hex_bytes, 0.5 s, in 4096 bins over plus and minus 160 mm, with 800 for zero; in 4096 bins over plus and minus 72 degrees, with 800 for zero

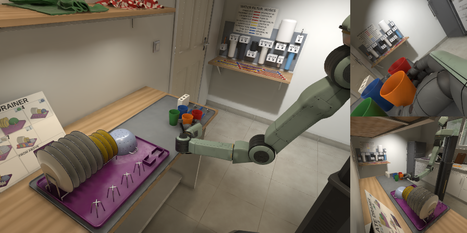R 132 680 1050, -32 29 90, 94 -1 34, 51, tips 20 20 149, 31 91 150, 8 90 150, -14 48 78. Base. Camera 726, 5 52 85, 100 -9 0

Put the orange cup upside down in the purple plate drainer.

9197CE75F81E81C7D0B137F881D7FD7F67EA8017F47E17FA7FE80D7C6800800800
